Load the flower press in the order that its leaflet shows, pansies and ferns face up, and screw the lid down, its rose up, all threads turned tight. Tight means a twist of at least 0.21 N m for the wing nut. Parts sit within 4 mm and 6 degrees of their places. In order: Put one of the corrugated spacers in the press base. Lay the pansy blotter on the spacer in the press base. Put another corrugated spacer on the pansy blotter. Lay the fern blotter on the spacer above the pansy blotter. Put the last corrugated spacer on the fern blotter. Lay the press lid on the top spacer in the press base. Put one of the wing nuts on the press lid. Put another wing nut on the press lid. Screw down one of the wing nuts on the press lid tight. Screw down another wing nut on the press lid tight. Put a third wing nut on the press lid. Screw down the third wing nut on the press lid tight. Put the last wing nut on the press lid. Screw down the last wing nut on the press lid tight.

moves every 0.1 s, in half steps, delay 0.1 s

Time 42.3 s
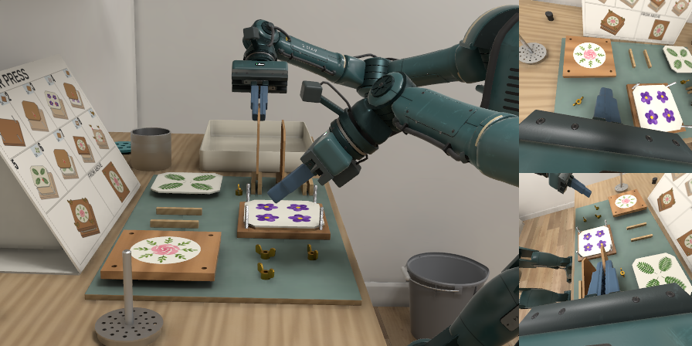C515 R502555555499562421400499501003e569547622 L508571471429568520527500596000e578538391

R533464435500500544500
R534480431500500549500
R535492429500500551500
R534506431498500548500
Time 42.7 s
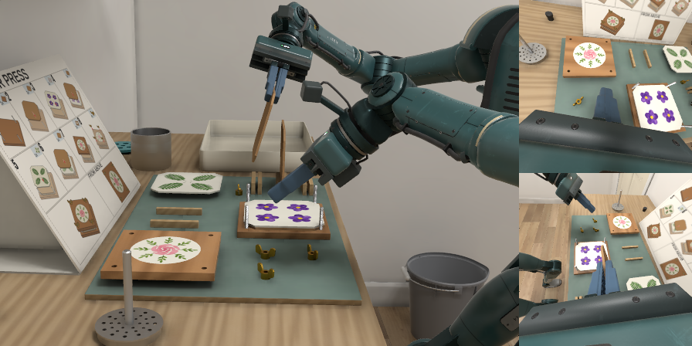C515 R509546542480559422405468501003e574547626 L508571471429568520527500596000e578538391

R533520429498498548500
R532530431500498551500
R530540430500500549500
R530552430500500549500
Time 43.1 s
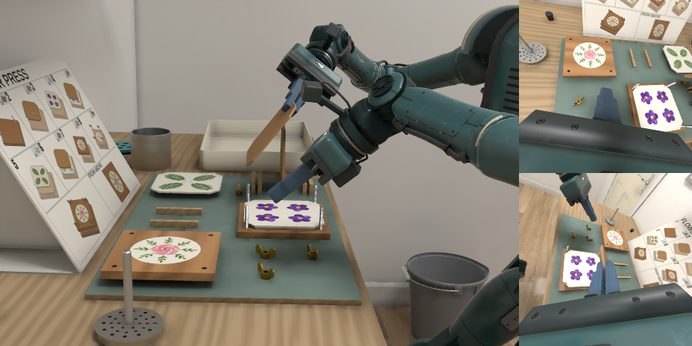C515 R516550526460547421424435500003e578553626 L508571471429568520527500596000e578538391

R527560433499500546500
R524562441500500544500
R518552453500500536500
R513540467500500523500
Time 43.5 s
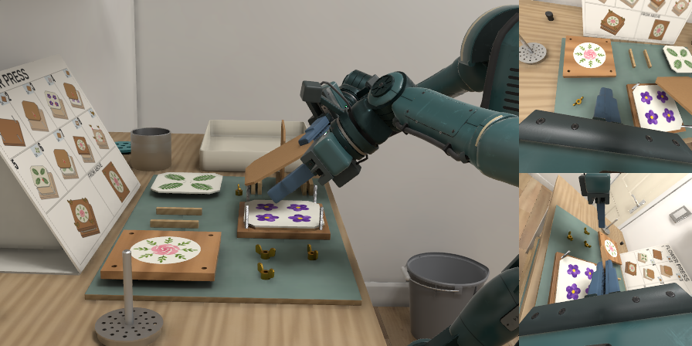C515 R523565510445528421453412500003e584572618 L508571471429568520527500596000e578538391

R506524481500502513500
R502510494500502506500
hold
hold
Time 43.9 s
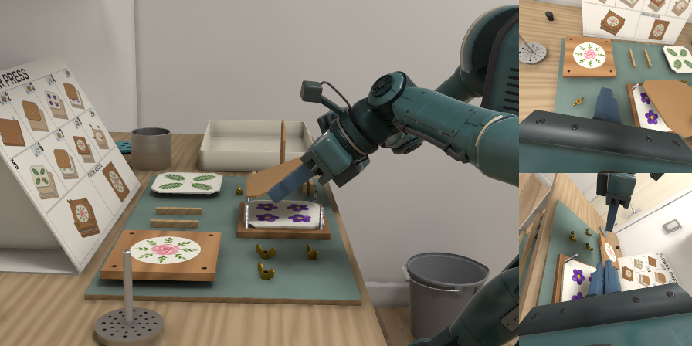C515 R524569506442523422462408501003e586577615 L508571471429568520527500596000e578538391

hold
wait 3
R498510499501500503500
R496520499500498506500
R498532499500498506500e524524491
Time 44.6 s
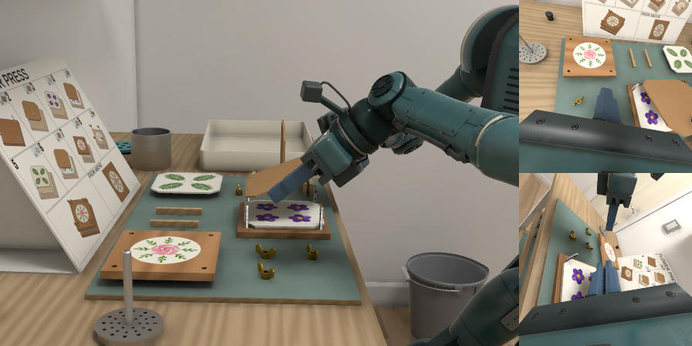C515 R524570507442523422463407500003e586577615 L508571471429568520527500596000e578538391

R498538499e532532486
R498538499e531530483
R500534500e525524488
R500520500
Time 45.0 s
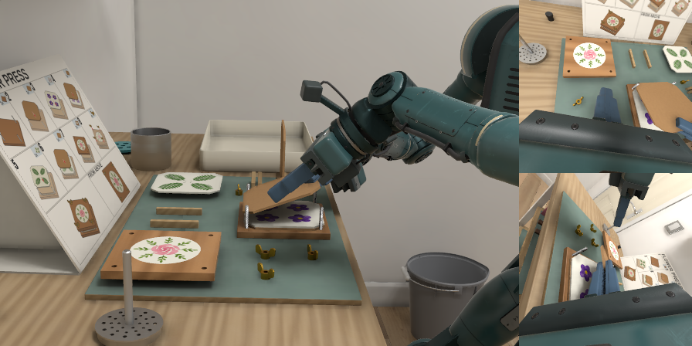C515 R523577506442521421465406500003e592583613 L508571471429568520527500596000e578538391

hold
hold
hold
R500498500500500500540
R500498500500500500540e509508492
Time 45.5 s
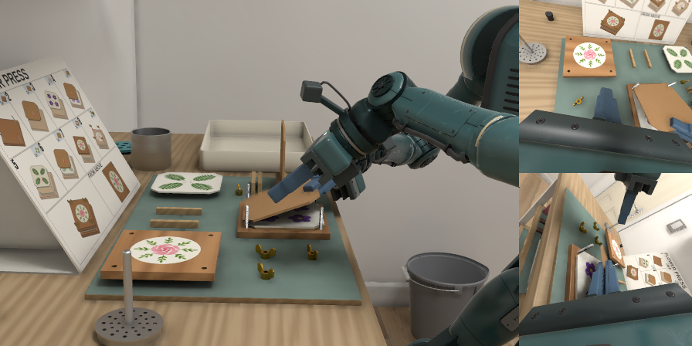C515 R523580506442521421465406500003e594584612 L508571471429568520527500596000e578538391

R502498501500500500540
R504500499500502500540
R508500501500500500533
R513498500e514508496
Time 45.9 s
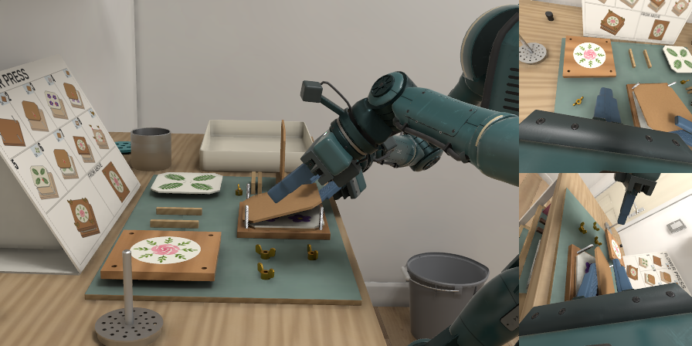C515 R524580506442521422465406500036e596586611 L508571471429568520527500596000e578538391

R522498499e527518490
R530500500e536522487
R529500501e535520489 L500500500
R526500498
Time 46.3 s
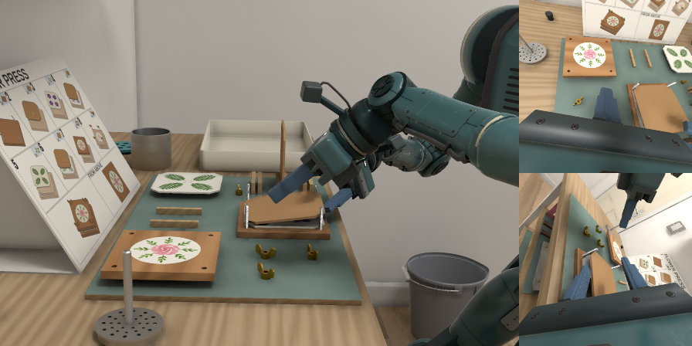C515 R528579506442521421465406500056e601589609 L508571471429568520527499596000e578538391

R520500498
R515502501e524510491
R508500501e518508491
Re505504498
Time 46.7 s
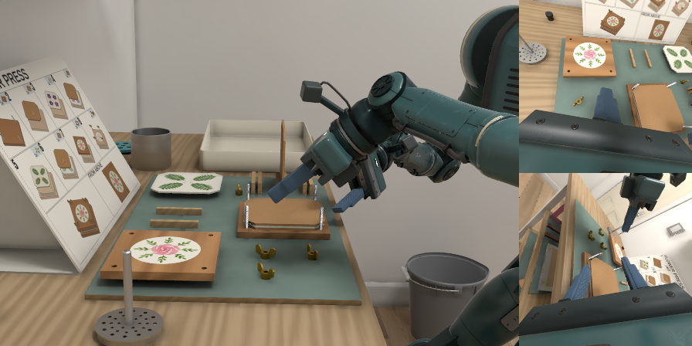C515 R533580506442521421465406500056e607592607 L508571471429568520527500596000e578538391

hold
hold
R490488509498504493460 L494502511
R480474523497510484460 L487504521500498500500
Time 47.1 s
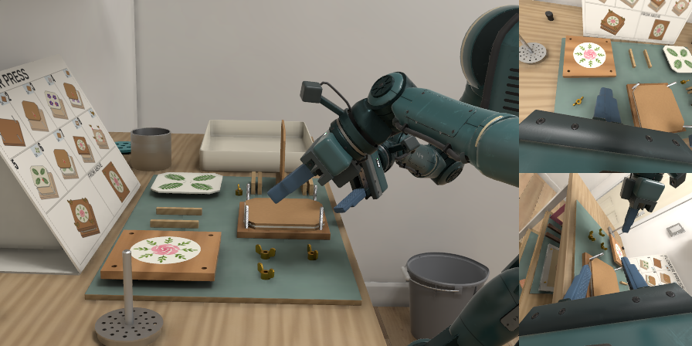C515 R533579507442522421464407500056e607592607 L508571471429568520527500596000e577538392

R463456540496516475460 L482506528500496500500
R450442553495520466460 L478506533500496500500
R441436560494522462466e428472501 L473510542500496500500
R438438563493526459500e422466501 L468510550499494502500
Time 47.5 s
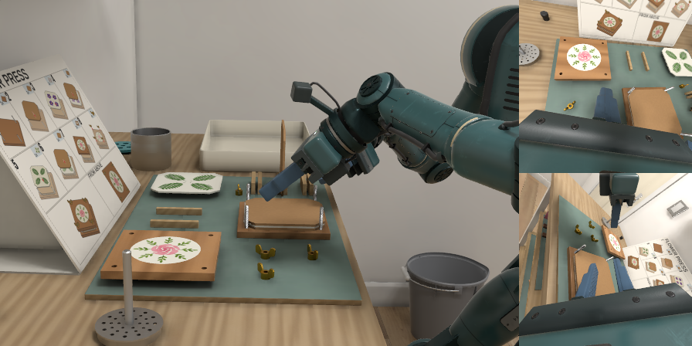C515 R526570514439530427449414508025e600591606 L504572476429568518525499597000e571540396

R435448567492530461500e430468495 L465512558499492502500
R436460565491532463500 L462512561499492502500
R438474565491536465500 L460512562502492501500
R440484564490538467500 L462512563502494501500
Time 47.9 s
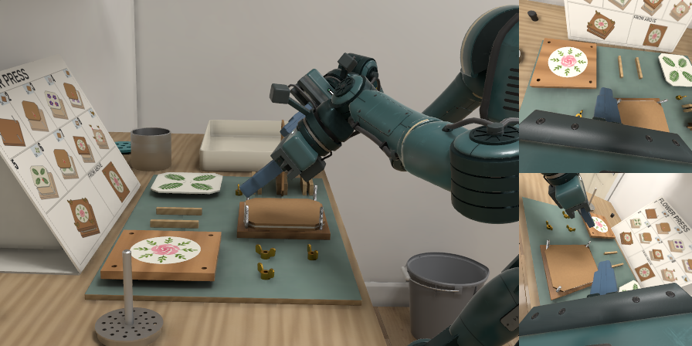C515 R510558531435546440428437529000e582582605 L495575491427567514519500598000e558544414

R440492564489538471500 L462512563499494502500e463504572
R440500564488540473500 L459514564499492502500e466504575
R441508562488542475500 L459512564499492502500e470502576
R443514561486544478500 L462514563500494500500e476506576
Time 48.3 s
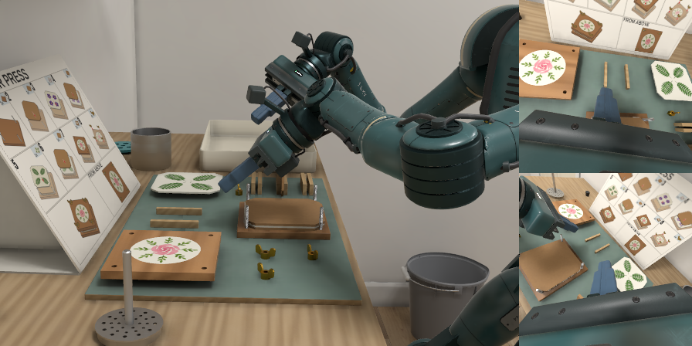C515 R498556543431556453428455552000e577579604 L487578503426567510514500599000e552545426

R446520560486544480500 L462512561501494503500e482508576
R446528560485546482500 L462512561501494503500e486506578
R446538558484546486500 L462512561500494500500e490502579
R447546556483546488500 L463512559500494500500e490486579
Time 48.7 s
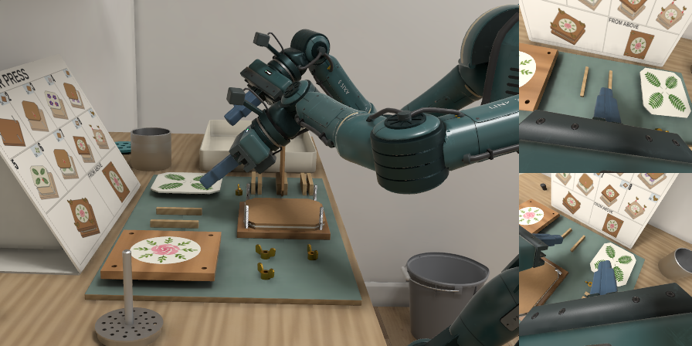C515 R484562558428564473447475581000e573578599 L478581519425566506508500600000e547546448

R449554557483546488500 L467510554501494503500e492476573
R452560555482546490500e499498504 L469508548501494503500e496474568
R453562552484544492500e500484525 L473508542e500476561
R455560550485542495500e497478528 L478506535500496500500e505486554
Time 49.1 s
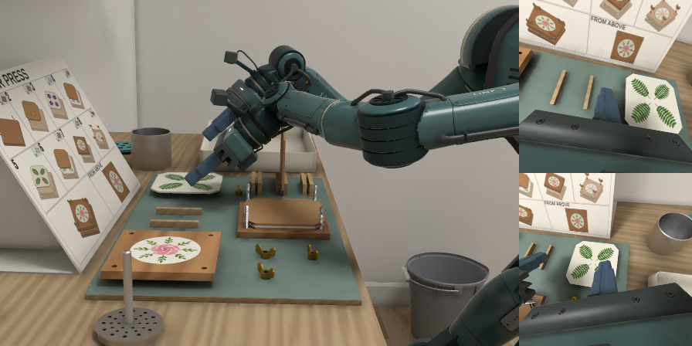C515 R474572569427567487474490596000e572578598 L471583529425566502503500600000e546542460

R465548541489534496500e495480521 L483504526
R478532526491522497500e495484515 L489504520500498500500
R489514513496512499500e497490509 L494502511
hold
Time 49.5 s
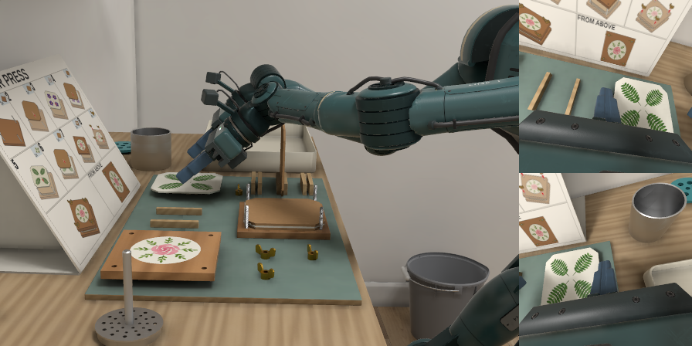C515 R466583578428570499499501600000e571574603 L467585536425566500501500600000e547540471

R500500500500500500500
hold
hold
R501512498 L499512502
R499524496 L499524504e504504508
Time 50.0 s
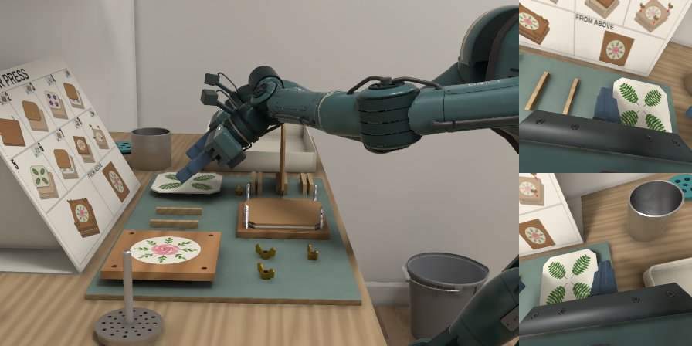C515 R466583578428570500501501600000e571574603 L467585536425566501501500600000e547541472

R499534496 L499532504501500503500e501498509
R500532494 L498532506e505504510
R499520489 L499522508500500500500
R500510487e499498502 L502510511
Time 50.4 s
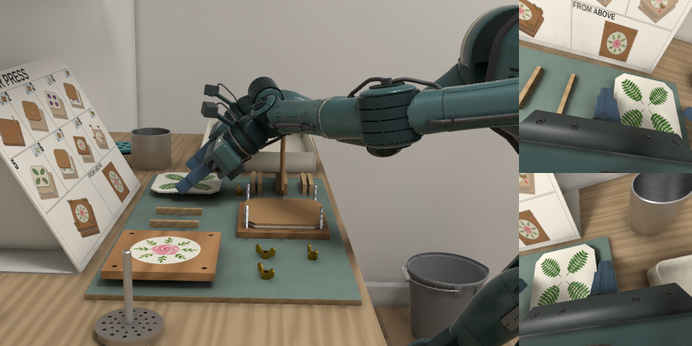C515 R466590577428570500501501600000e572576602 L467591537424565501501500600000e548541474

R499502489e497494508 L501502511
R499500491e497492508 L501502511
R500500494
hold
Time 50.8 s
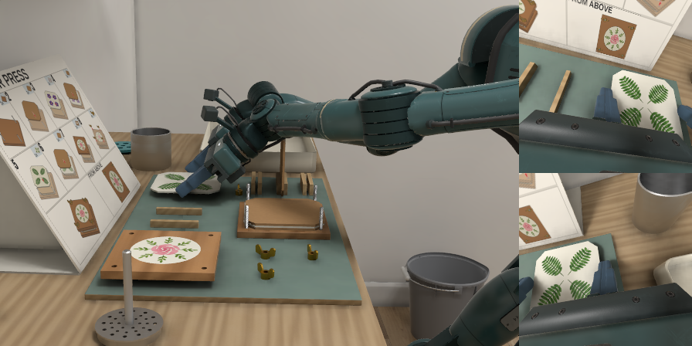C515 R466591576428570500501501600000e572575603 L466592539424565500500500600000e549542477

hold
R500484494 L502486505
R503466491 L506468502
R513448473 L515448486
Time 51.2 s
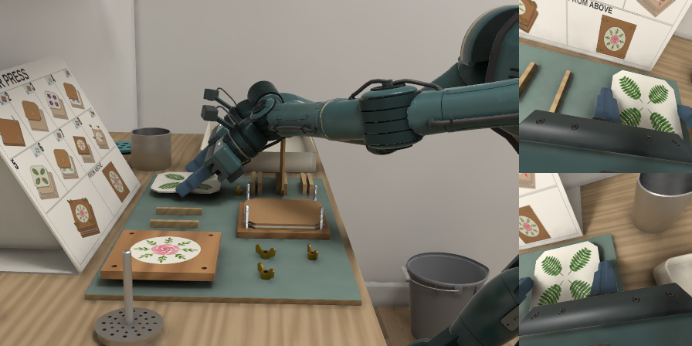C515 R466590575429570501501500600000e571574603 L466591539424565500500500600000e549542477

R524438455e486482504 L526438469
R532432443e481474506 L533432454
R538432437e479476499 L539432448
R547442429e479474499 L547440442
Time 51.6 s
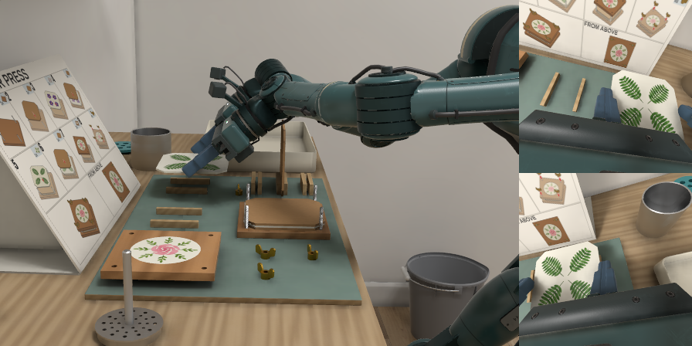C515 R472576567428570501501500600000e567569604 L472577530424565500500500600000e544533459

R554456423e482478496 L555454436
R561474421e484478499 L563472433501502498500
R566488419e485474501 L566488431
R568496419e482474496 L567496432
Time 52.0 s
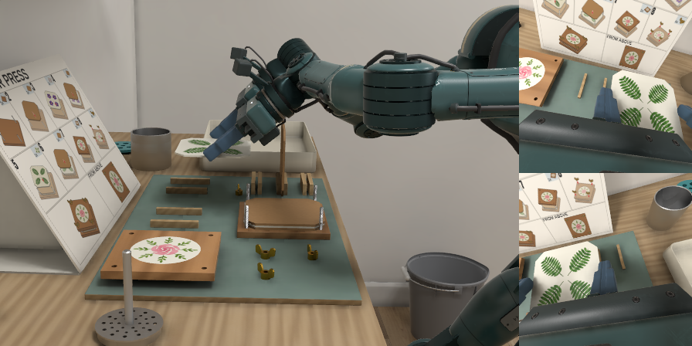C515 R482568554429570501502500600000e564565604 L483569517424565500500501600000e544530444

R569498420e477470492 L569500433
R569504422e473464491 L571506435
R569512428e474462489 L569514441
R567530445e484472497 L565530457
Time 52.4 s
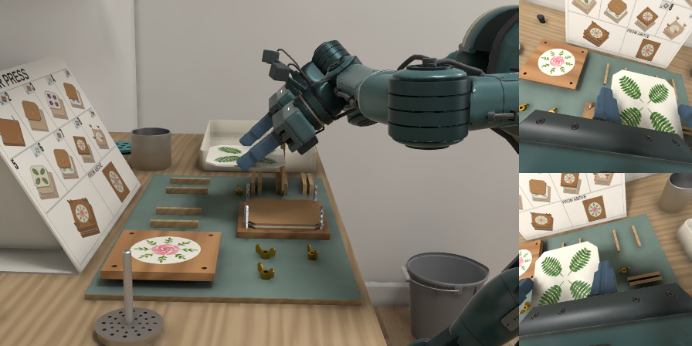C515 R497568538429570502502499600000e559558603 L498569501424565500500501600000e549530426

R562544462e494484500 L562544474
R546544478e498488506 L546544490
R530536487e497486508 L530536500
R515520493 L516520503
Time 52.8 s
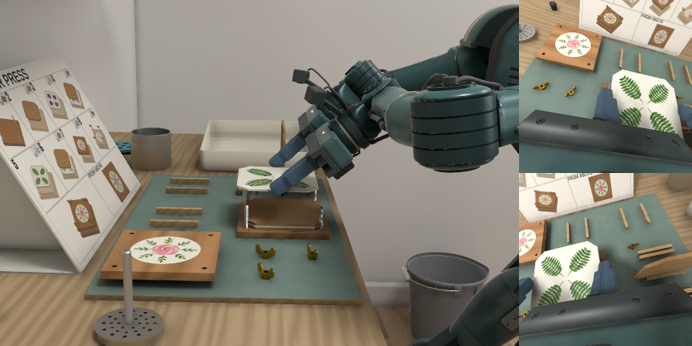C515 R509576530429570502502499600000e557553602 L510577493424565500500501600000e553534418

hold
hold
R500500494497498501500
hold
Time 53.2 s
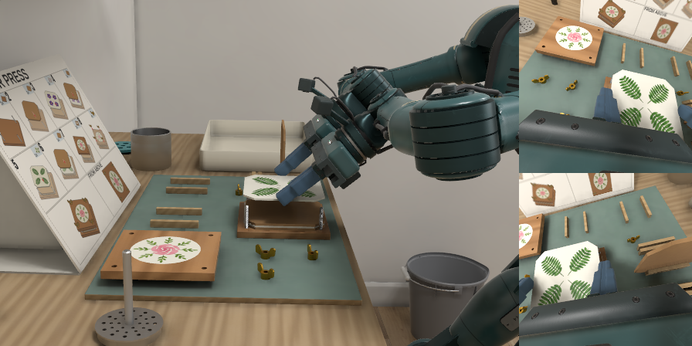C515 R511579530429570502502499600000e557552603 L512580493424565500500501600000e553535418

R502498494
hold
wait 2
R500506494498498499500 L502506507
R500512494499498497500 L502512507501502498500
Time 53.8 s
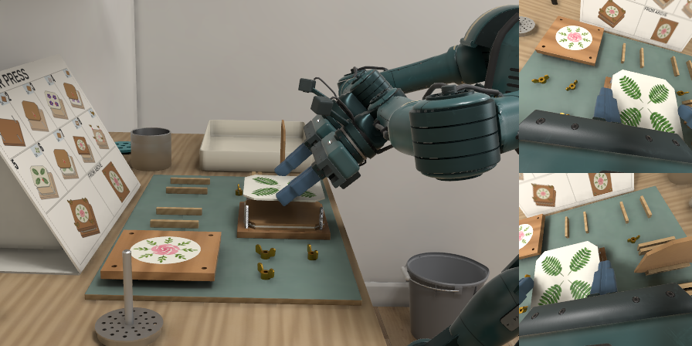C515 R511579530428570501502500600000e557552603 L512580493424565500500501600000e553535418

R502514494 L502514507501502496500
R502514494497498497500 L502514505
R502520494 L502518505
R502524494 L502522505
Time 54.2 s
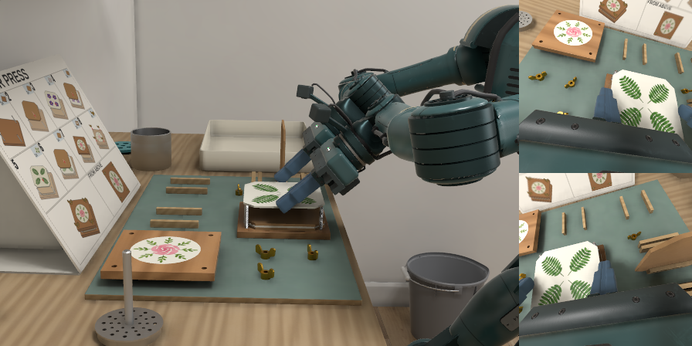C515 R511582530430571501502500600000e558553603 L512583493425567499500501600000e553537418

R500524494 L500524506
R500522494 L500522506
R502512494 L502514505
hold
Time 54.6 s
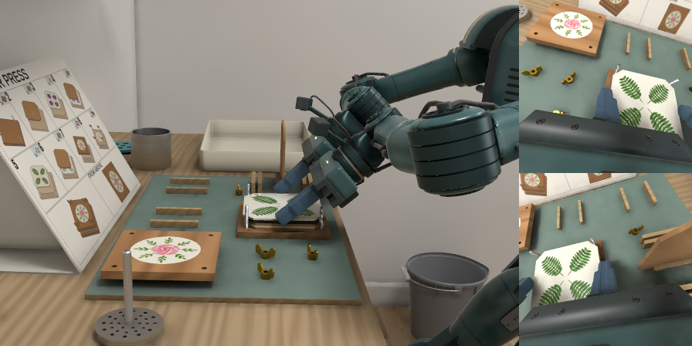C515 R511588530430571501502500600000e559556604 L512588493426567499500501600000e554540419

R502500494
hold
hold
R501498498 L502498501
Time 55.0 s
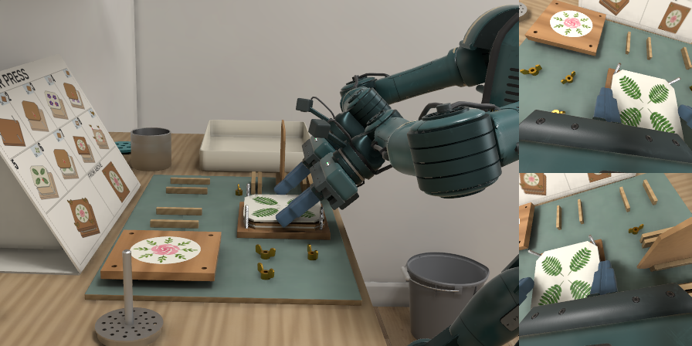C515 R511588530430571501502500600000e559556604 L512589493425567499500501600000e554540419

R501498503 L501498496
R500498506 L501498492
R499500510 L499498491
L498500493
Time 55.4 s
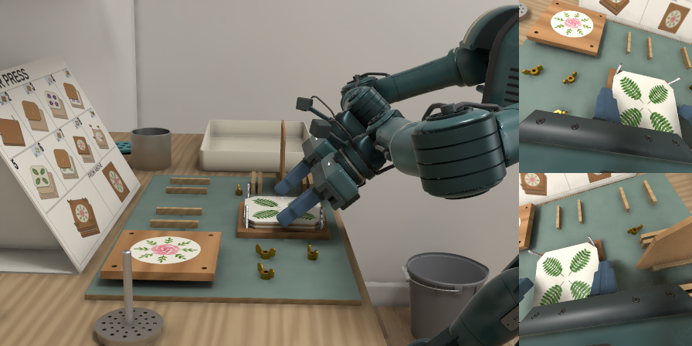C515 R511588531430571500501501600000e560556605 L512588492426567500501500600000e554540417

L499500497
hold
hold
R503482503500500500530 L503488499
R504462506500498500500 L504476495
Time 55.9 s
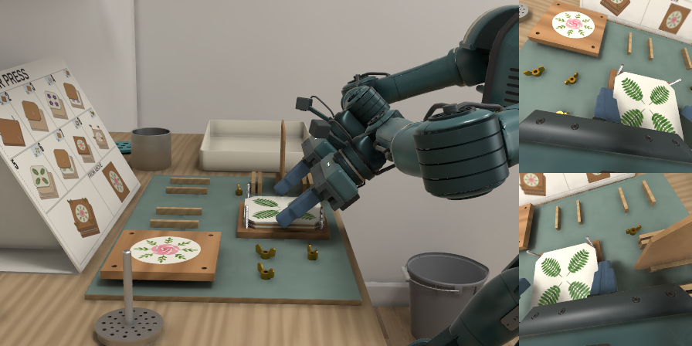C515 R511587532430572500501501600000e560555606 L512588491426567500501500600000e555540416

R503438503499484502500 L501470485500504500500
R502422501499468502500 L498470476500508500500
R498416499499458502500 L495466465501512498500e529468451
R498418499497452501500 L492464455501516498500e541464440
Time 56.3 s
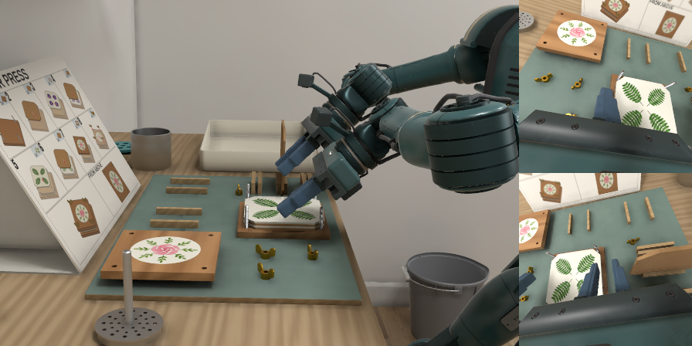C515 R512575532430571491488501599028e561550610 L512582488426567503504500600000e557537412

R499426502497450501500 L490466450500518500500e553470431
R500436506497450501500 L488472449500520500500e558476435
R500448513497452501500 L490476456501518498500e551476450
R502458520497452501500 L491478463501514498500e542482464
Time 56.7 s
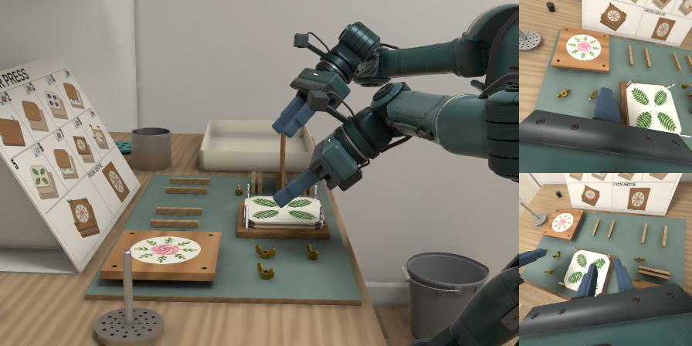C515 R512558533438570465453502588030e567539622 L510575478427567513517500598000e568530398

R502466524497450503500 L493482470500510500500
R504476527497450503500 L493488477500508500500
R504486533497450501500
R504494537497450501500
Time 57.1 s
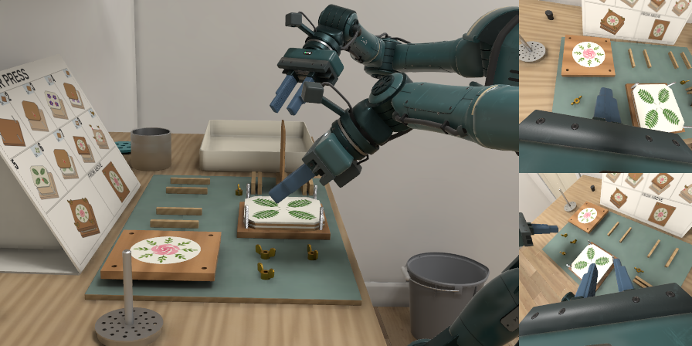C515 R512550538454568443424503565030e576537630 L508571471429568519526500597000e576527391

R504506544497450503500 L500500500
R507516549499448504500
R507524553499450504500
R505528553497452501500
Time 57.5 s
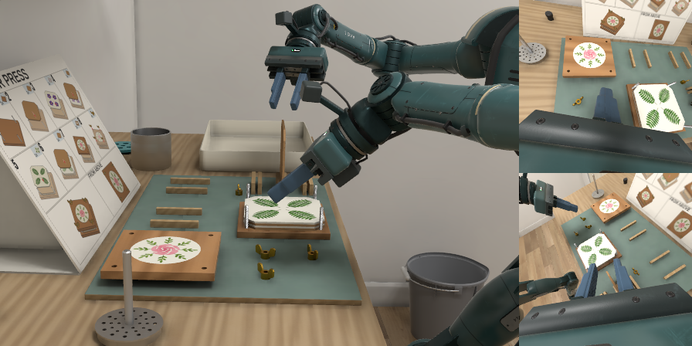C515 R513551548478566428405502531030e580539633 L508571471429568520526500596000e576527391

R505526546497460501500
R504520533499472502500
R502512518499486502500
hold
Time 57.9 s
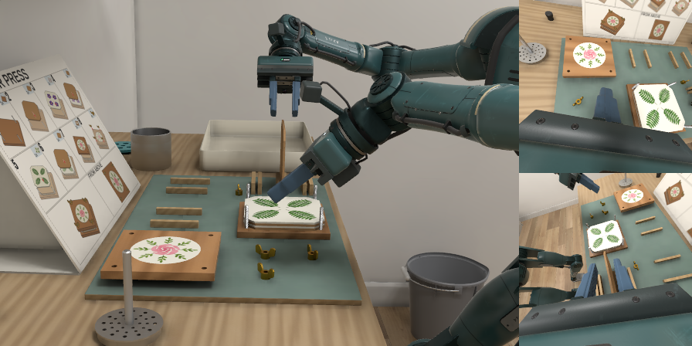C515 R514556558499564423400501503030e580542632 L508571471429568520526500596000e576527391

hold
hold
hold
hold
R500518494
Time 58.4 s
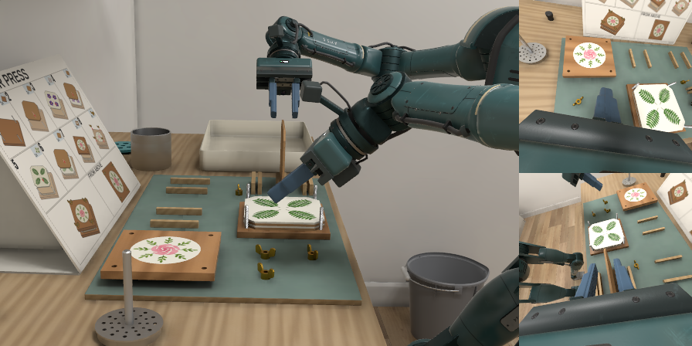C515 R514557558500564423400501501030e580542632 L508571471429568520526500596000e576527391

R500536487502498501500e501504498
R500540487
R499534489
R500522494
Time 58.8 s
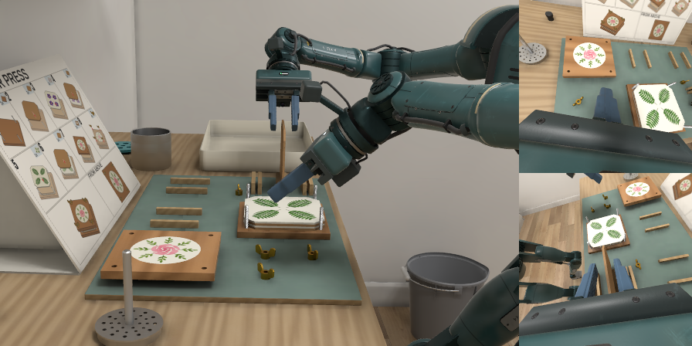C515 R514564556500564423400500500030e580543632 L508571471429568520526500596000e576526391

R499508497
hold
R500500500
R500498500500502500470
hold
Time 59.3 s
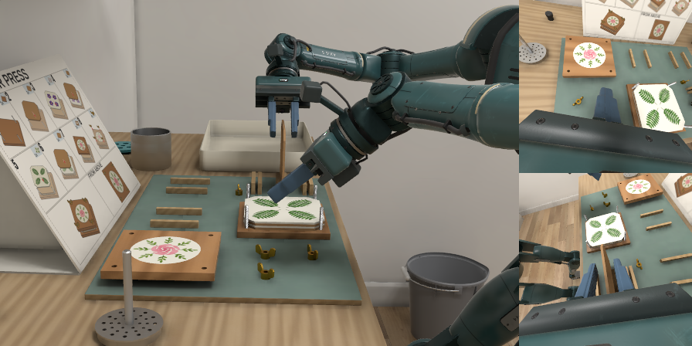C515 R514566555500564423400500500030e580544631 L508571471429568520526500596000e576526391

R500500500500500500500
hold
hold
hold
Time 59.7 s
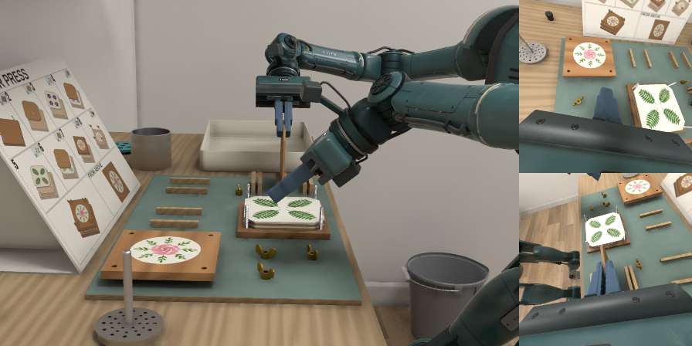C515 R514565555500564423400500501003e580544631 L508571471429568520526500596000e576526391

R500498500
R500484500
R500464500
R501442496499500502500
